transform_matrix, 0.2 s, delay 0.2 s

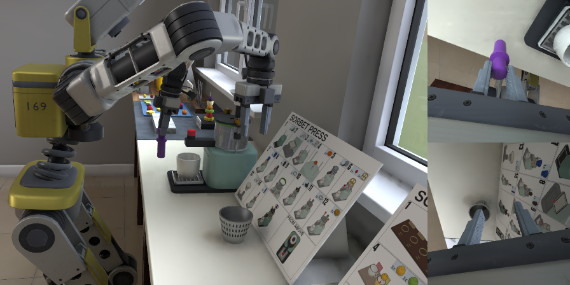R 459 -169 241, 0 0 -100, 95 32 0, 50. L 260 185 134, -17 -3 -99, 18 -98 0, 24. Base. Camera 142 -1063 497, 22 93 -30, 97 -21 8
right matrix: -0.325 0.946 0.000 0.459 0.946 0.325 -0.003 -0.169 -0.003 -0.001 -1.000 0.241; gripper: 0.050
left matrix: 0.969 0.178 -0.170 0.260 0.175 -0.984 -0.030 0.185 -0.172 0.000 -0.985 0.134; gripper: 0.024
base: 0.000 0.000 0.000

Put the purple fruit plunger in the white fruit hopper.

right matrix: -0.325 0.946 0.000 0.458 0.946 0.325 -0.004 -0.169 -0.004 -0.001 -1.000 0.241
left matrix: 0.947 0.268 -0.174 0.276 0.265 -0.963 -0.045 0.184 -0.180 -0.003 -0.984 0.219; gripper: 0.014
